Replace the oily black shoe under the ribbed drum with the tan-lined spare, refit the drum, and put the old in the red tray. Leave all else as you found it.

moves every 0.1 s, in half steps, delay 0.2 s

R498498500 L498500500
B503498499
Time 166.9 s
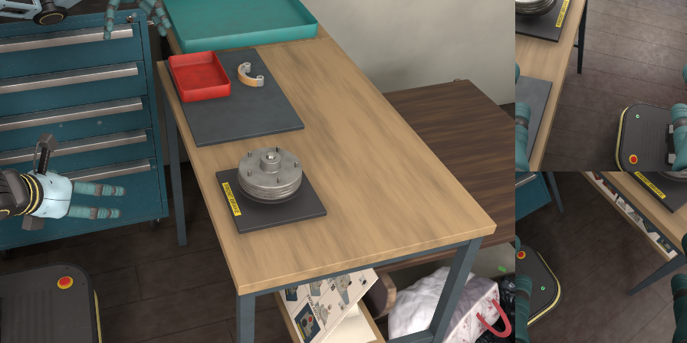C540 R427660426530563571593496465112t519434631i519566631m481566631r481434631e351673396 L431647551527562426411486456112t519566631i519434631m481434631r481566631e359661612

B509494496
R500500500 L500500500 B519488492
B528482488
B537476484
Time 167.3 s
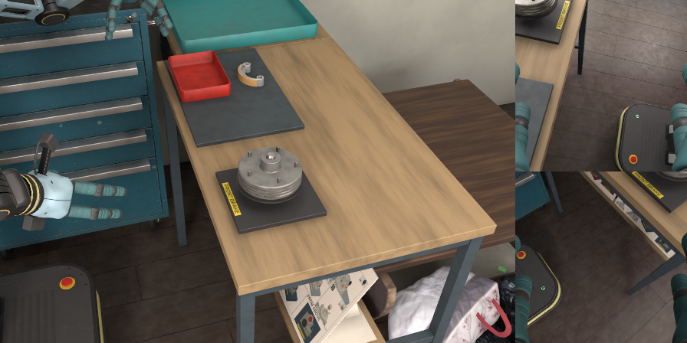C540 R429659424531563571593495463112t519434631i519566631m481566631r481434631e355673394 L435647549527561426411486457112t519566631i519434631m481434631r481566631e365661611

B544472481
B549468479
B553465477
B556463475
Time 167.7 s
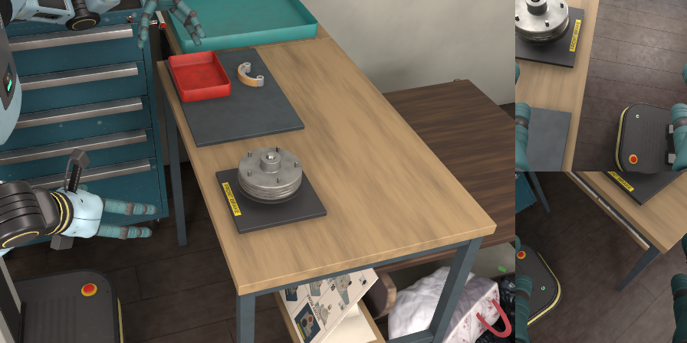C540 R446659412535564569591496459112t519434631i519566631m481566631r481434631e369673387 L458647537522562425409486461112t519566631i519434631m481434631r481566631e391661602

B557462475
B556463475
B554465476
B550467478
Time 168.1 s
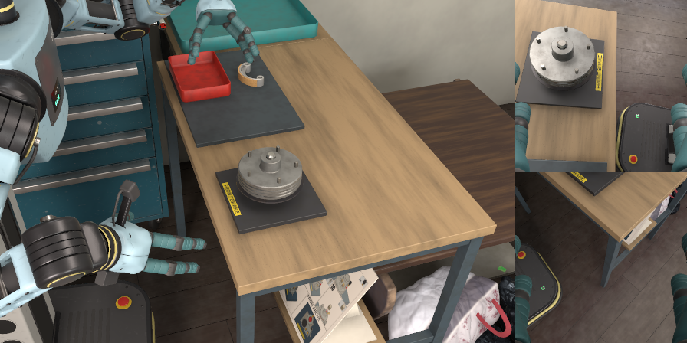C540 R467660395539564566588496452112t519434631i519566631m481566631r481434631e388673375 L489648519517562423406486468112t519566631i519434631m481434631r481566631e426661589

B545471481
B538476484
B530481487
B521486491
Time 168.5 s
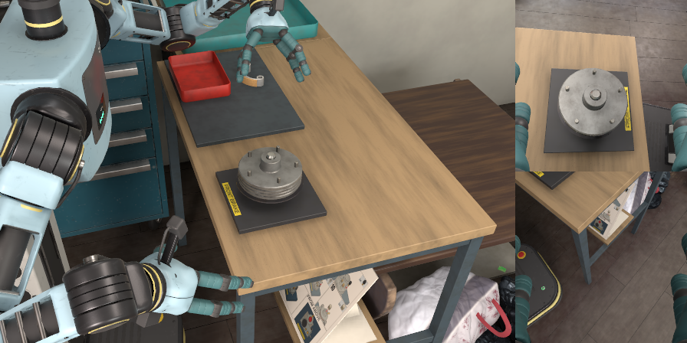C540 R483660380543563564585496447112t519434631i519566631m481566631r481434631e403673365 L512648502512562422405486474112t519566631i519434631m481434631r481566631e453661576

B511493495
hold
hold
hold
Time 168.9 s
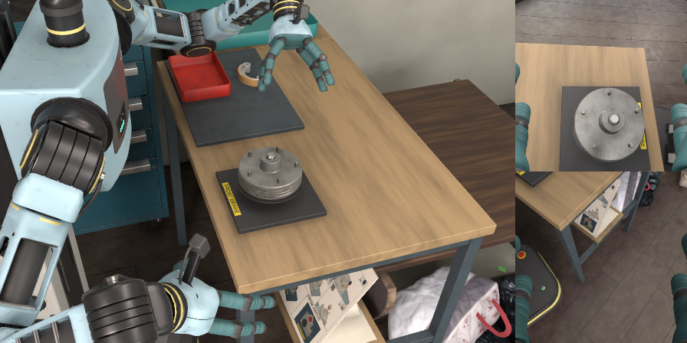C540 R487660375544563563584496445112t519434631i519566631m481566631r481434631e407673362 L518647497511562422404486476112t519566631i519434631m481434631r481566631e461661572

hold
hold
hold
hold
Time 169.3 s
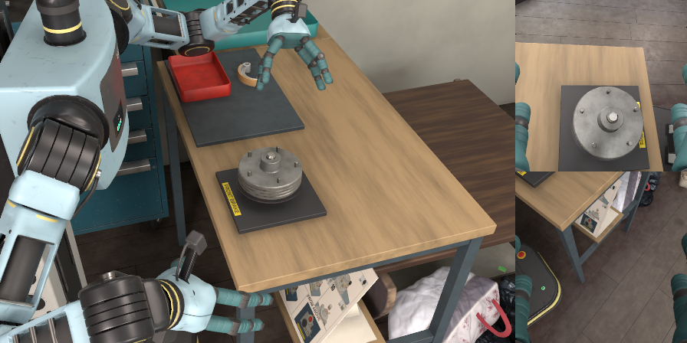C540 R487660376544563563584496446112t519434631i519566631m481566631r481434631e407673362 L518647497511562422404486476112t519566631i519434631m481434631r481566631e461661572

hold
E507501
E527506
E558512
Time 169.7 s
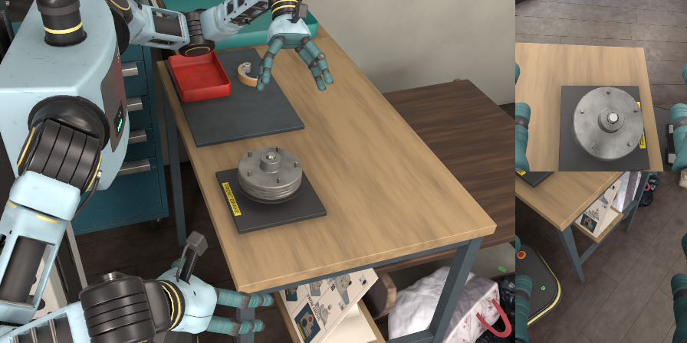C540 R487659376544563563584496445112t519434631i519566631m481566631r481434631e407673362 L518647497511562422404486475112t519566631i519434631m481434631r481566631e461661572

E592519
E621525
E641529
E651531
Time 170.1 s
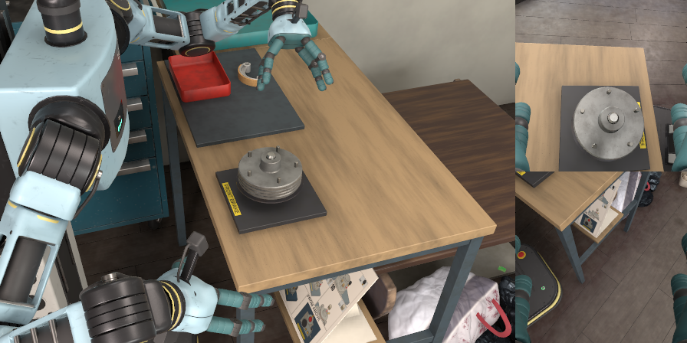C540 R487659376544563563584496445112t519434631i519566631m481566631r481434631e407673362 L518647497511562422404486475112t519566631i519434631m481434631r481566631e461661572

E648530
E634527
E609522
E576515
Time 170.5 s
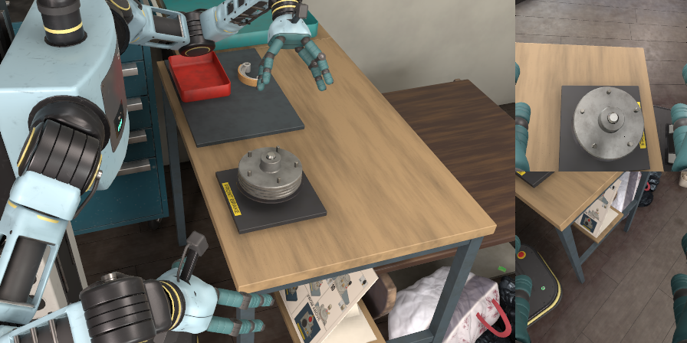C540 R487659376544563563584496445112t519434631i519566631m481566631r481434631e407673362 L518647497511562422404486475112t519566631i519434631m481434631r481566631e461661572

hold
hold
hold
hold
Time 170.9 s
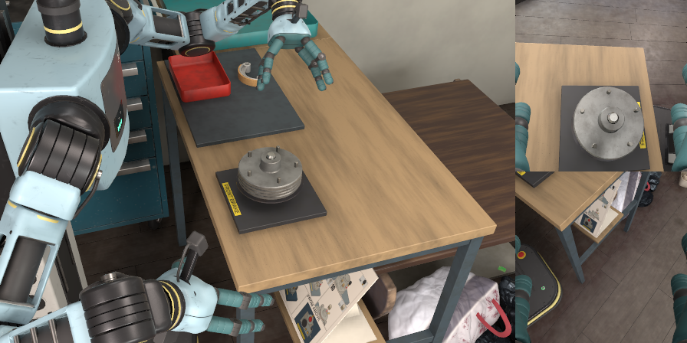C540 R487659376544563563584496445112t519434631i519566631m481566631r481434631e407673362 L518647497511562422404486475112t519566631i519434631m481434631r481566631e461661572

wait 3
Re507504503
Re517516507
Re531526512
R500500507t500509500i500491500m500491500r500509500e535528514 L499502506503498500500
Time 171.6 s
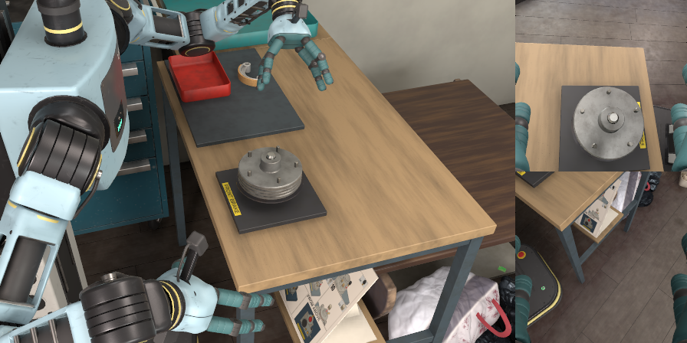C540 R487659376544563563584496445112t519434631i519566631m481566631r481434631e408674362 L518647497511562422404486475112t519566631i519434631m481434631r481566631e461661572

R508502524497500502500t500512500i500488500m500488500r500512500e529520509 L498508518508492501500
R519504550495498504500t500511500i500489500m500489500r500511500 L501516539516482501500
R533508587490498507500t500511499i500490499m500490499r500510499 L499530564525468504500
R542510617487498507500t500511500i500489500m500489500r500511500 L501540590535454504500
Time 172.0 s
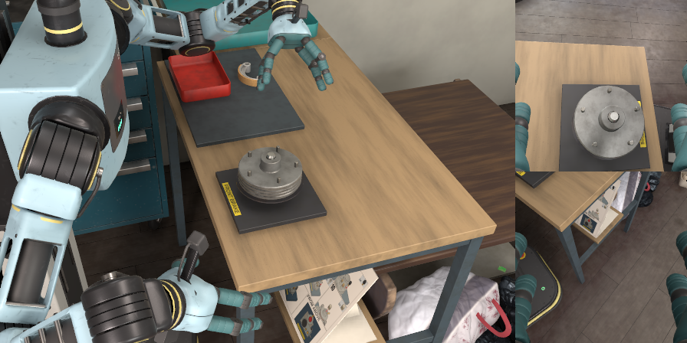C540 R488660377544564563584496446098t519444631i519557632m481557632r481443632e412677364 L518648499512564424405486473112t519566631i519434631m481434631r481566631e460660573

R550514639484498509500t500511500i500489500m500489500r500511500 L502550609542444504500
R557514651484496509500t500512500i500488500m500488500r500512500 L503556621547436501500
R565516655485496511500t500512500i500489500m500489500r500511500 L505562627549432499500
R562514648487496509500t500510500i500489500m500489500r500511500 L505558620546436496500
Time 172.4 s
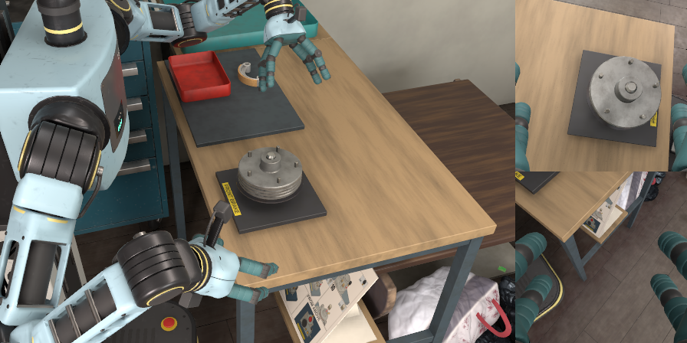C540 R495662395540571558585496447073t519456631i519545631m481545631r481455631e418674359 L519655512527576441414491449112t519566631i519434631m481434631r481566631e451656582

R546514622490498507500t500505500i500495500m500495500r500505500 L502548599536446496500
R528510598491498504500t500503500i500495500m500495500r500505500 L500536576529458496500
R517508582494498502500t500504499i500494499m500494499r500506499 L499528560522466496500
R511506573495498504500t500501500i500498500m500498500r500502500 L499524550519472496500
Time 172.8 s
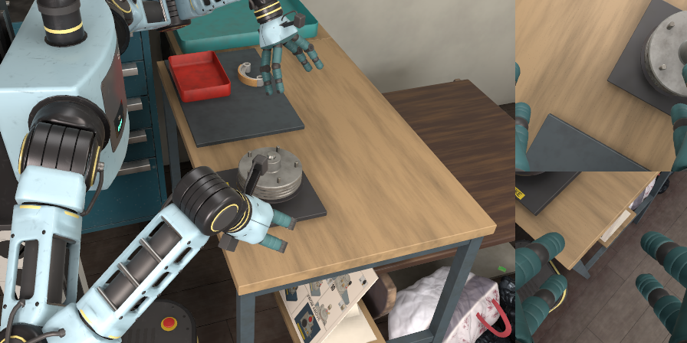C540 R504664417534577553586497449052t519467631i519535631m481535631r481465631e432659348 L520664531543586472436507424112t519566631i519434631m481434631r481566631e442651588

R510508572495500504500i500499500m500499500r500501500e569412483 L501524549518472494500
R503508579495500506500e588480513 L500526552518472494500
R496510594494500505500e615542550 L501528556520468493500e477496506
R489508611492498506500e633570579 L502528558520468493500
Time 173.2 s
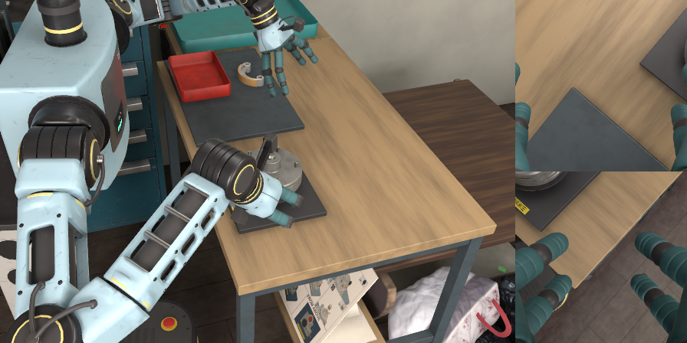C540 R506666429532580550587497450048t519469631i519532631m481532631r481468631e444646345 L520668540548587488449517415112t519566631i519434631m481434631r481566631e438649590

R480510633487496507500 L501528553519470492500
R471512649486496508500 L502524548517474493500
R475514661484496509500 L500516534511480495500
R490516667483494510500
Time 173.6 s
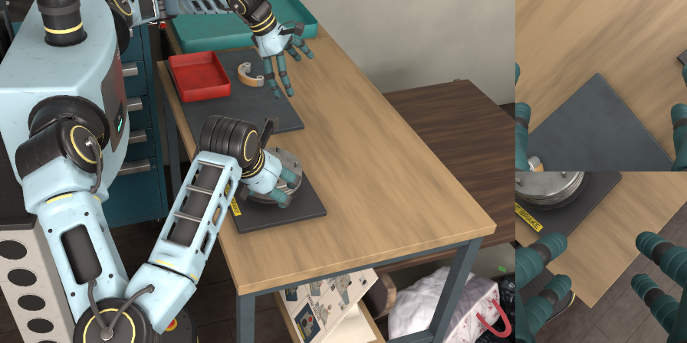C540 R504668445528584547587498450048t519468631i519533631m481533631r481468631e465657360 L521673548552585505464527411112t519566631i519434631m481434631r481566631e435648591

R505518669483494510500
R515522669483494510500
R517526650485496511500 L497500500502500499500
R514532626489496508500e536492629
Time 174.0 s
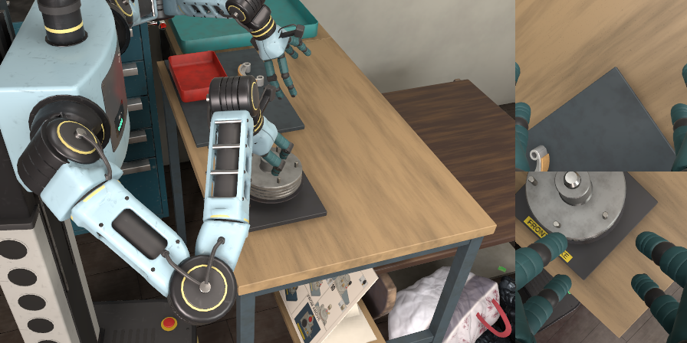C540 R504671471522589539588499453048t519468631i519533631m481533631r481467631e485659388 L521674552552584512471531409112t519566631i519434631m481434631r481566631e435648592

R510540586494498505500e513504587
R506546550
R504538522
hold
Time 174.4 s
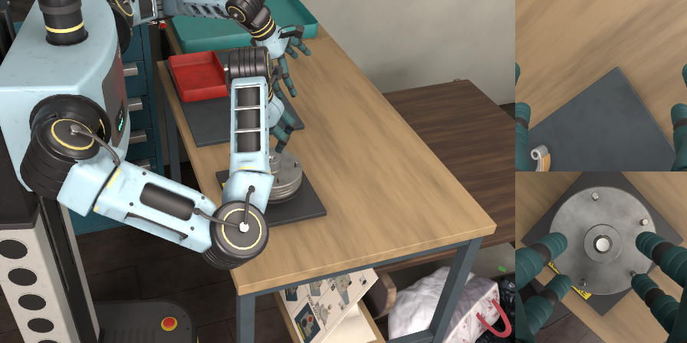C540 R506676490517593532589499455048t519468631i519533631m481533631r481467631e489659404 L521675553553584512471531409112t519566631i519434631m481434631r481566631e435648592

hold
hold
hold
R499500498500500500500
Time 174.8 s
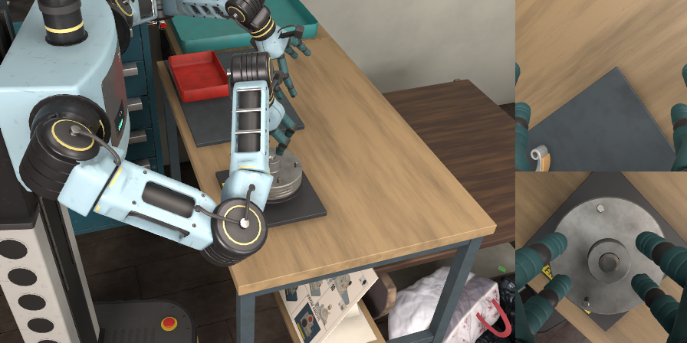C540 R506680492517593533589500455048t519468631i519533631m481533631r481467631e489660405 L521675552553584512471531410112t519566631i519434631m481434631r481566631e435648592

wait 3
R498498497
R496498495 L495496496
hold
hold
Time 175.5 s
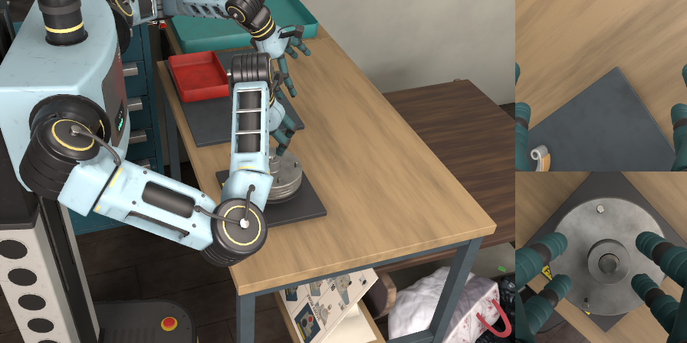C540 R506680492517593533589500455048t519468631i519533631m481533631r481467631e489660405 L521675552553584512471531409112t519566631i519434631m481434631r481566631e435648592

L498498497
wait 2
R503512493
R505528486
R507546485
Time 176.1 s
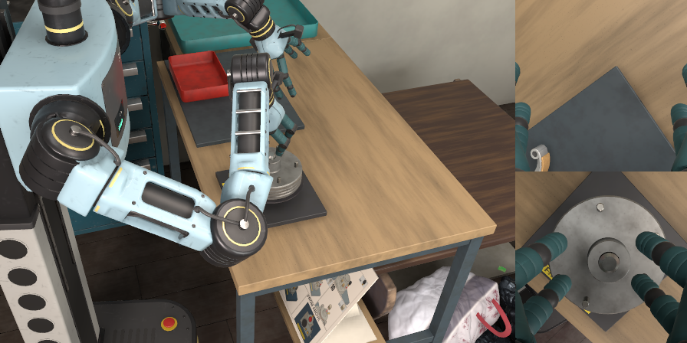C540 R506680492517593533589500455048t519468631i519533631m481533631r481467631e489660404 L521674552553584512471531409112t519566631i519434631m481434631r481566631e435648592

R503554488
R501554492
R499548496
R499532498
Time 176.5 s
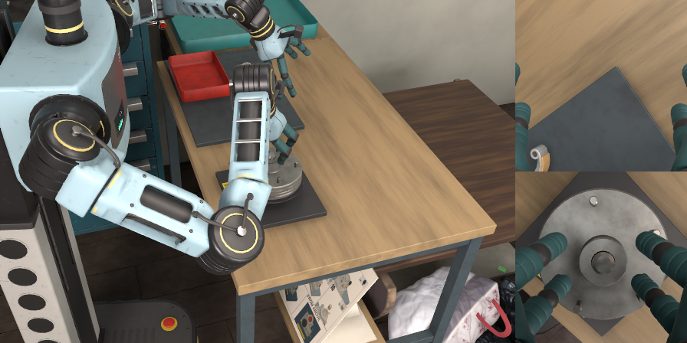C540 R507687490517593533589500455048t519468631i519533631m481533631r481467631e487663401 L521674552553584512471531410112t519566631i519434631m481434631r481566631e435648592

R498518497
hold
hold
Rm500499500
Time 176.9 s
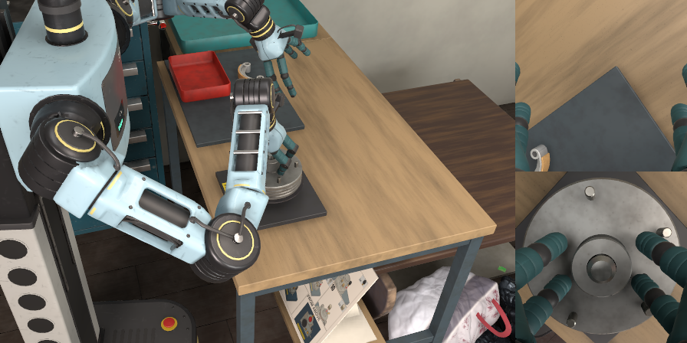C540 R507692490517593533589500455048t519468631i519533631m481533631r481468631e486664400 L521674552553584512471531409112t519566631i519434631m481434631r481566631e435648592

hold
Rt500506500i500494500m500494500r500506500
Rt500512500i500488500m500488500r500512500
Rt500512500i500488500
Rt500511500i500487500m500488500r500512500
Rt500501500i500498500r500511500
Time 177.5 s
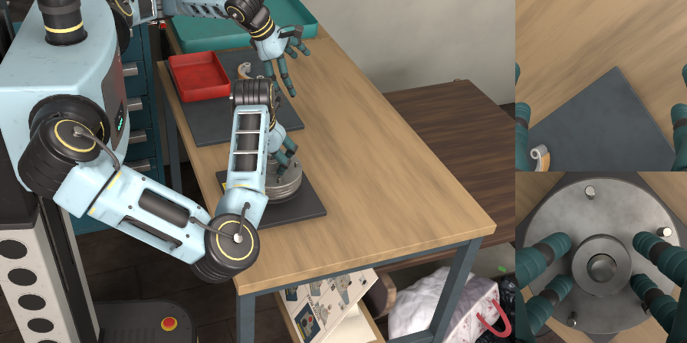C540 R507692490517593533589500455034t519476631i519526631m481528631r481472631e486664400 L521674552553584512471531409112t519566631i519434631m481434631r481566631e435648592

Rt500511496i500483494m500485495r500515495
Rt500523489i500467483m500469485r500529486
Rt500530483i500456472m500459474r500539475
R500502497t500529484i500458473m500460476r500538477
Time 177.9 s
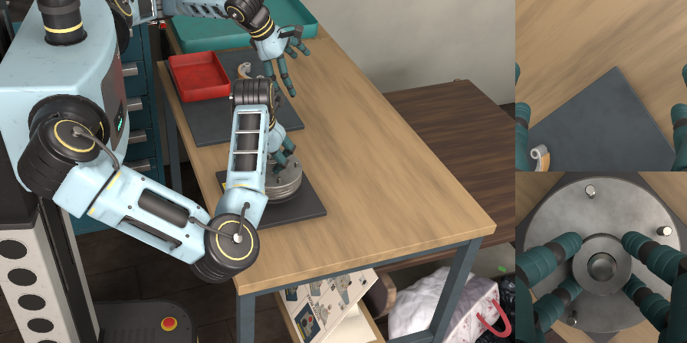C540 R507692490517593533589500455025t519480631i519521631m481521631r481480631e486664400 L521674552553584512471531409112t519566631i519434631m481434631r481566631e435648592

R500488497m500461476
R500470497t499527486
R499450498t499525488i500461477m500464480r500534481
R499434498t499526487i500460475m500463478r500535480
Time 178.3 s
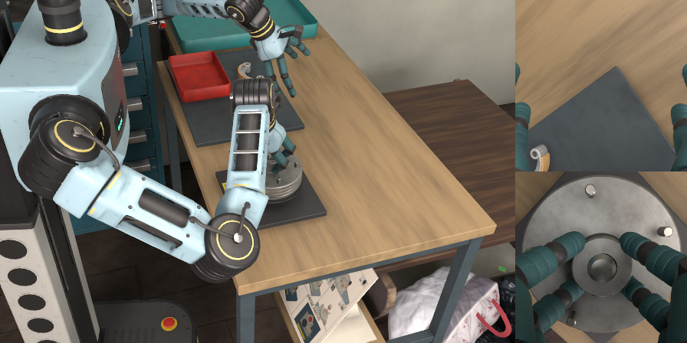C540 R507691490517593532589500455023t520482630i519520631m481520630r481481630e486664400 L521674552553584512471531409112t519566631i519434631m481434631r481566631e435648592

R499426498t499527486i500458473m500461476r500537478e516476518
R500424497
R510422493
R521416485 L498498497
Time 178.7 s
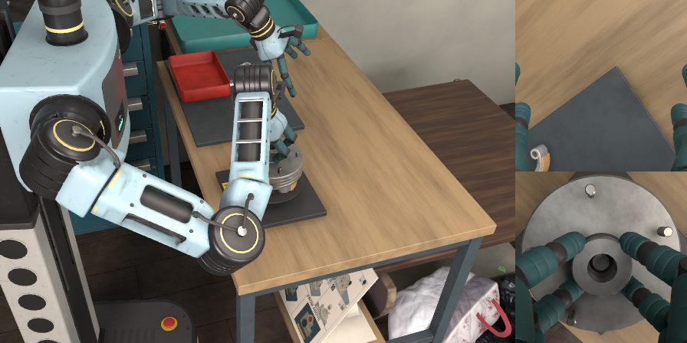C540 R507682490517593533589500455023t519482630i519521631m481520630r481481630e488660402 L521674552553584512471531410112t519566631i519434631m481434631r481566631e435648592

R541420475500502500500 L493500480494496499500
R563428464500506500500 L488500459487490499500
R588450451500510500500 L481504425477482499500
R608470442500514500500 L477508396467476499500
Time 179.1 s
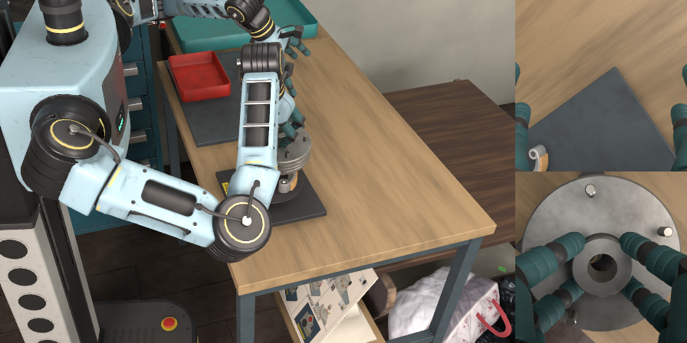C540 R513670487517593532589500454023t519482630i519520631m481520630r481481630e491655403 L521674550553584511473529408112t519566631i519434631m481434631r481566631e436649591

R623484434502518499500e504482478 L470510369461468501500
R627492431502520499500 L468510353460462502500
R631496428502520499500 L464510341464458508500e601554418
R631498428500520497500 L464510336472456515500e621522411
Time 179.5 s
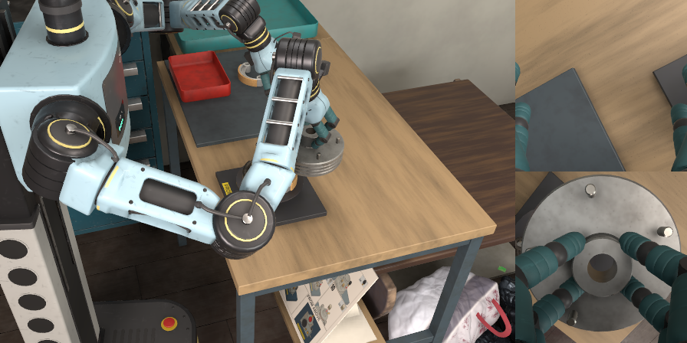C540 R531667479519593531585501447023t519482630i519520631m481520630r481481630e492651399 L517676532552586504488511401112t519566631i519434631m481434631r481566631e444658584

R626496432500520497500 L464508336480454524500e638486398
R614496435500518497500 L464508341488452531500e640464387
R591496449500514497500 L468510360495456531500e623452390
R565494461500512497500 L473512384498462528500e596450404
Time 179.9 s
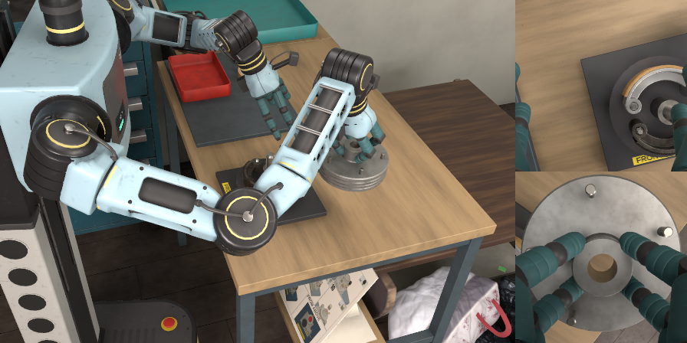C540 R552668468522593529579501438023t519482630i519520631m481520630r481481630e493647399 L512678507541591503512498401112t519566631i519434631m481434631r481566631e464660569

R538494478 L479518419500474520500e562456438
R516492488 L485524452499484513500e534468468
L491522477497492507500e513484488
R497494500499500498500 Le504492499
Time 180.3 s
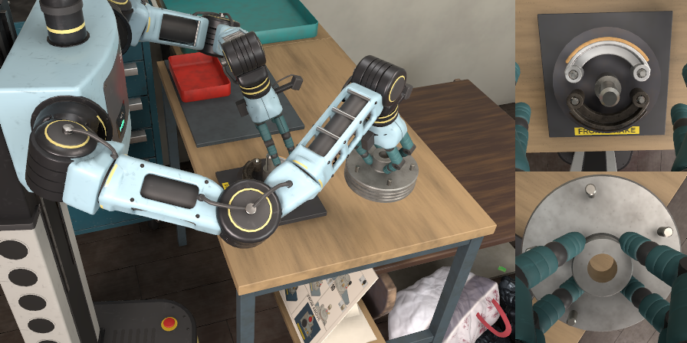C540 R561668463523593529576501435023t519482630i519520631m481520630r481481630e494644400 L509681492529595509529501404112t519566631i519434631m481434631r481566631e476653557

R497494500 L496506498
hold
hold
hold
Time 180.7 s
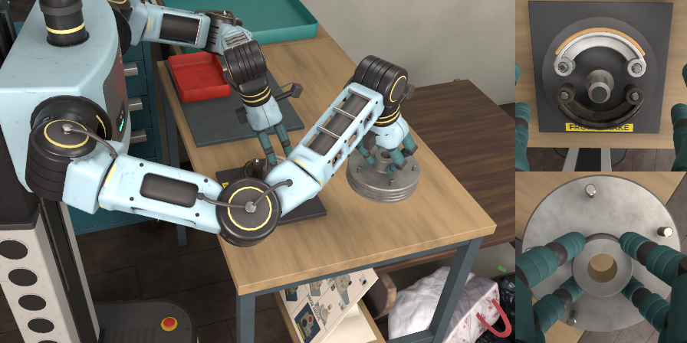C540 R561668463524593528576500435023t519482630i519520631m481520630r481481630e494644400 L508683491527596509531500405112t519566631i519434631m481434631r481566631e477652557

hold
R496494501
R494492502 L497498502
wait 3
Ri501458472m501461476r501537478
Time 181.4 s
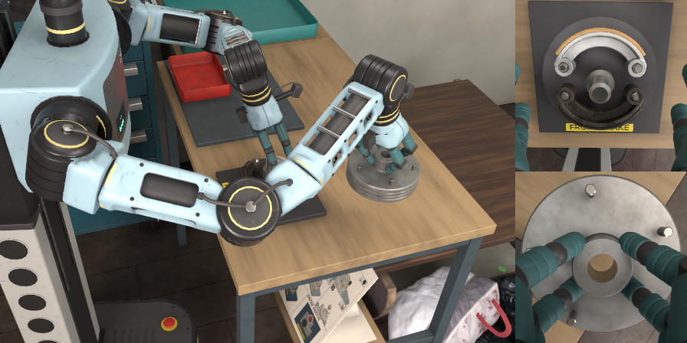C540 R561668464524593528576500435023t519482630i519520631m481520630r481481630e494644400 L508683491527596508531500405112t519566631i519434631m481434631r481566631e477652557

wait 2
L489512498499500508500e501492502
L479526495496500518500e499492508
L467546492491500531500e498488514
Rt499526487i501458472m501461476r501536478 L459562490488502541500e496488518
Ri501458472m501461476r501536478 L461568491486502539500e494490516
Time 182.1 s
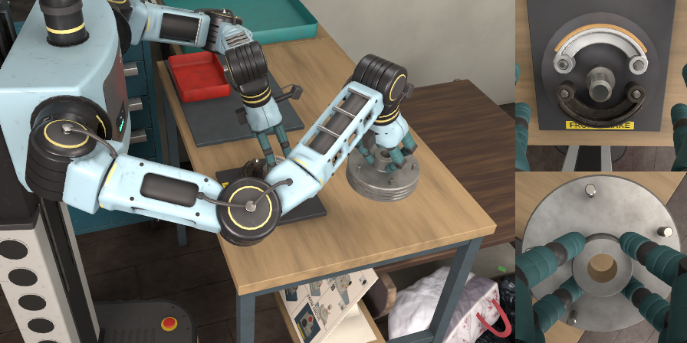C540 R561668464524593528576500435023t519482630i519520631m481520630r481481630e494644400 L507685490522597507530500405112t519566631i519434631m481434631r481566631e477651558

Ri501458472m501461476r501537478 L468566493489500530500e494498512
Ri501458472m501461476r501537478 L479558495494500519500e492512506
Ri501458472m501461476r501536478 L486548498e492516503
Ri501458472m501461476r501536478 L492532499498500504500
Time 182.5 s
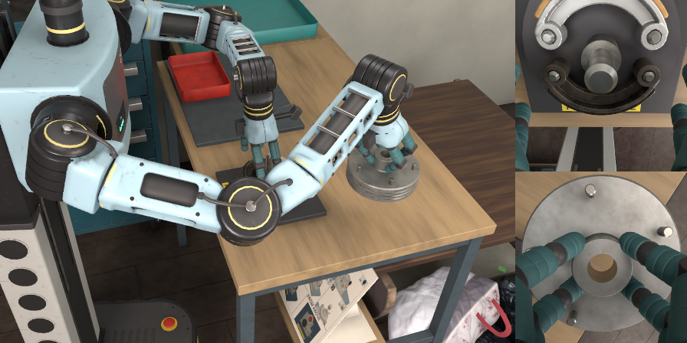C540 R561668464524593528576500435023t519482630i519520631m481520630r481481630e494644400 L501696489503600501530500405112t519566631i519434631m481434631r481566631e476650560

Ri501458472m501461476r501536478
Ri501458472m501461476r501536478 L497508500
Ri501458472m501461476r501536478 L497502500
Ri501458472m501461476r501536478
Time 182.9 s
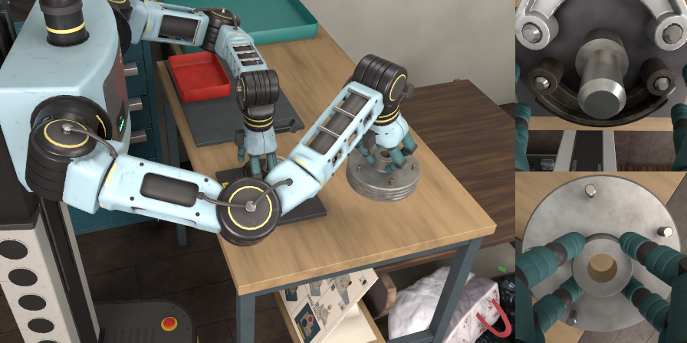C540 R561668464524593528576500435023t519482630i519520631m481520630r481481630e494644400 L500701489500600500530500405112t519566631i519434631m481434631r481566631e475652560

Ri501458472m501461476r501536478
Ri501458472m501461476r501536478 Lt500494500i500506500m500506500r500494500
Ri501458472m501461476r501536478 Lt500488500i500512500m500512500r500488500
Ri501458472m501461476r502536478 Lt500488500i500512500m500512500r500488500
Ri501458472m501461476r502536478 Lt500489500i500511500m500511500r500489500
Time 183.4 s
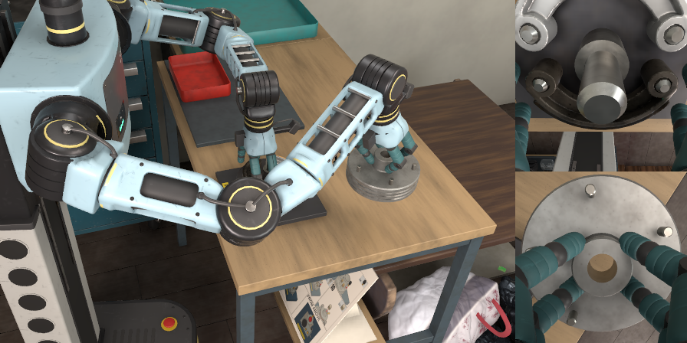C540 R561668464524593528576500435023t519482630i519520631m481520630r481481630e494644400 L500701489500600500530500405110t519563631i519437631m481437631r481563631e475652560

Ri501458472m502461476r502536478 Lt500503500i500498500m500511500r500489500
Ri501458472m502461476r502536478 Lt500494501i500509502m500507501r500493501
Ri501458472m502461476r502536479 Lt500480502i500531502m500525501r500475501
Ri501458472m502461476r502536479 Lt500466499i500550496m500541495r500459495
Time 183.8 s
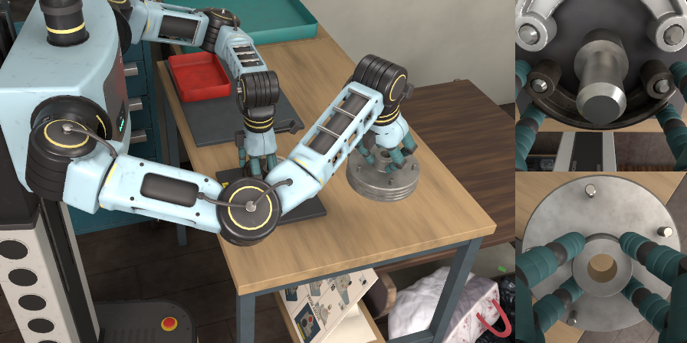C540 R561668464524593528576500435023t519482630i519520631m481520630r481481630e494644400 L500701488500600500530500405100t519557631i519442631m481450631r481550631e475652560

Ri502458471m502461476r502536478 L497496500t500462497i500555491m500547490r500454490
Ri502458471m502461476r502536478 L497480500r500456490
Ri502458472m502461476r502536478 L498458501i500555491
Ri502458472m502461476r502536478 L497430502
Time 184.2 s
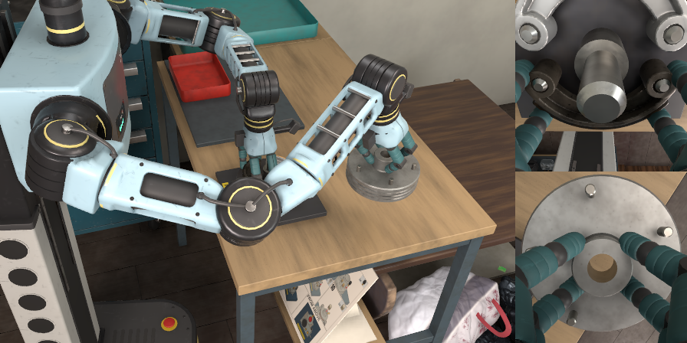C540 R561668464524593528576500435023t519482630i519520631m481520630r481481630e494644400 L500701488500600500530500405093t520553631i519445631m481455633r481543633e475652560

Ri502458472m502461476r502536478 L497410502e516454501
Ri502458472m502461476r502536478 L496400508e516436506
Ri502458472m502461476r502536478 L494400516500500497500e510424520
Ri502458472m502461476r502536478 L490420544500500493500e490426541
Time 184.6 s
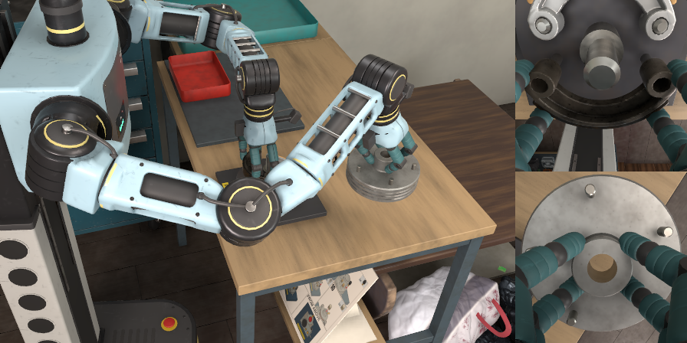C540 R561668464524593528576500435023t519482630i519520631m481520630r481481630e494644400 L500691489500600500530500405093t520553631i519445631m481455633r481543633e477646561

Ri502458472m502461476r502536478 L484444573500500490500e464442570
Ri502458472m502461476r502536478 L478470610499500486500e428468601
Ri502458472m502461476r502536478 L472490636499500481500e393482619
Ri502458472m502461476r502536478 L469506653500500483500
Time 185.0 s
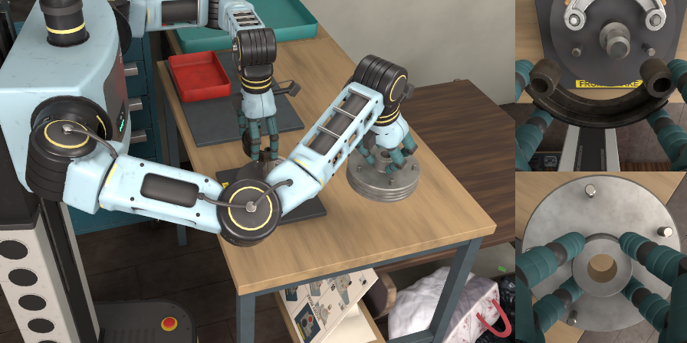C540 R561668464524593528576500435023t519482630i519520631m481520630r481481630e494644400 L499679496504600500530499404093t520553631i519445631m481455633r481543633e473637570

Ri502458472m502461476r502536478 L467516659499500486500
Ri502458472m502461476r502536478 L468524661
Ri502458472m502461476r502536479 L468528661502500499500
Ri502458472m502461476r502536479 L468536658503500508500
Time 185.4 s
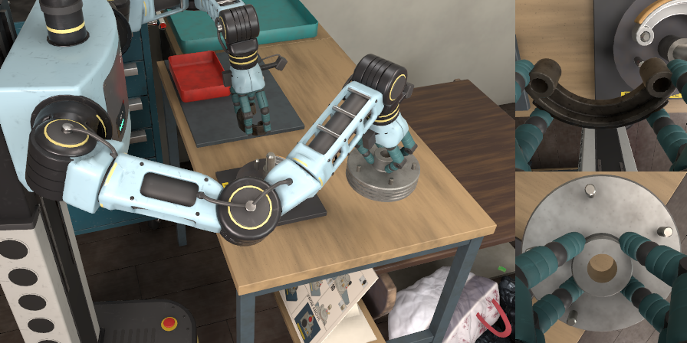C540 R561668464524593528576500435023t519482630i519520631m481520630r481481630e494644400 L495680519514599498529494405093t520553631i519445631m481455633r481543633e450635589

Ri502458472m502461476r502536479 L472540656503500515500
Ri502458472m502461476r502536479 L472546653503500518500t498464498i501555492m501544490r501458490
Ri502458472m502461476r502536479 L474550642502500520500i501555492m501544490r501458490
Ri502458472m502461476r502536479 L478564617502498516500i501555492m501544490r501458490
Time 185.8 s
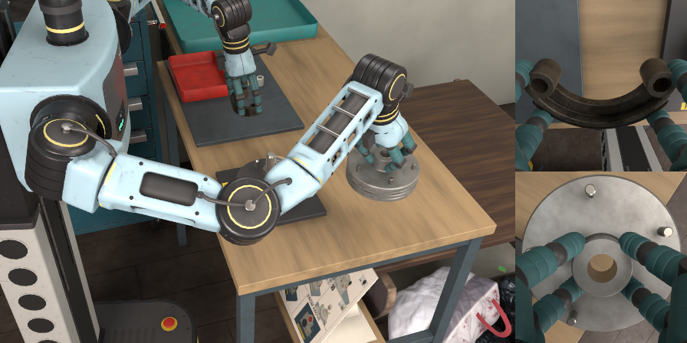C540 R560668464524593528576500435023t519482630i519520631m481520630r481481630e494644400 L491686543510599499529496404093t520553631i519445631m481455633r481543633e427631596

Ri502458471m502461475r502536478 L481578587502498513500i501555492m501544490r501458490
Ri502458471m502461475r502536478 L487590551i501555492m501544490r501458490
Ri502458472m502461476r502536479 L491594526i502555492m502544490r502458490
Ri502458472m502461476r502536479 L496580508i502555492m502544490r502458490
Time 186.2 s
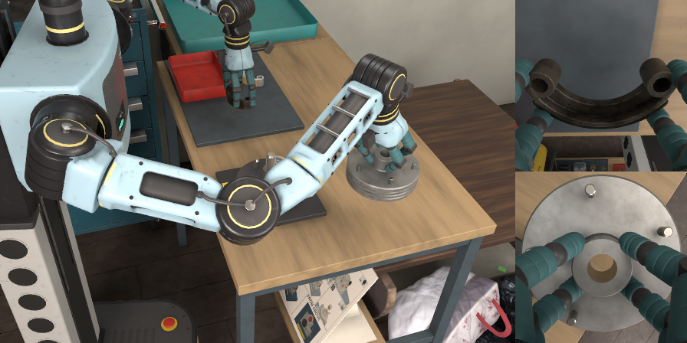C540 R560668464524593528576500435023t519482630i519520631m481520630r481481630e494644400 L488697561501600499530498405093t520553631i519445631m481455632r481543633e420629596

Ri502458472m502461476r502536479 L497562500i502555492m502544490r502458490
Ri502458471m502461475r502536478 L498538497i502555492m502544490r502458490
Ri502458471m502461475r502536478 L496518495i502555492m502544490r502458490
Ri502458471m502461475r502536478 Li502555492m502544490r502458490
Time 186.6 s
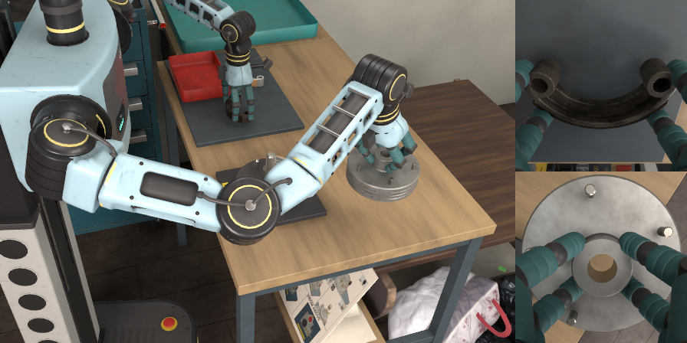C540 R561668464524593528576500435023t519482630i519520631m481520630r481481630e494644400 L487709564499600499530499405093t520553631i519445631m481455632r481543633e422631596

Ri502458472m502461476r502536479 Li502555492m502544490r502458490
Ri502458472m502461476r502536479 Li502555492m502544490r502458490
Ri502458471m502461475r502536478 Li502555492m502544490r502458490
Ri502458471m502461475r502536478 Lt499472500i502542497m502534495r502468495
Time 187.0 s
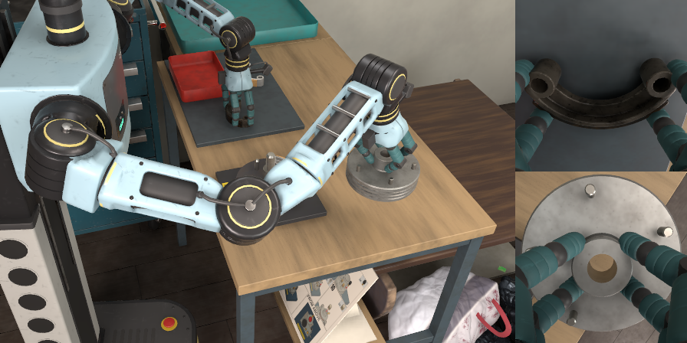C540 R561668464524593528576500435023t519482630i519520631m481520630r481481630e494644400 L487711563500600500530500405093t520554631i519444631m481455632r481543633e422632596

Ri502458471m502461475r502536478 Lt499491501i501514502m501512500r501489500
Ri502458471m502461475r502536478 L497496500t500501500i500499500m500499500r500501500
Ri502458471m502461475r502536478 L497494500t500503500i500497500m500497500r500503500
Ri502458471m502461475r502536478 L497488500t500505500i500496500m500496500r500505500
Ri502458471m502461475r503536478 L499476498t499510500i500491500m500481499r500521499
Ri502458471m502461475r503536478 L497460500502500499500t499511500m500479498r500522498
Ri502458471m502461475r503536478 L500436510505500494500t499506500i500495500m500485498r500516498
